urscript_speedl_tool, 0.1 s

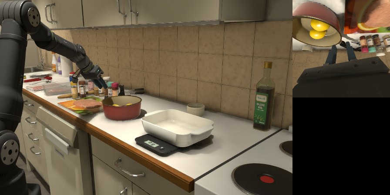R -236 282 1319, 44 81 38, -77 12 62, 31. Camera 430, -1 26 97, 100 2 0

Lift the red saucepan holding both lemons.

speedl(in_tool([0.051, 0.020, 0.155, 0.00, 0.00, 0.00]), a=5)
rq_move(183)
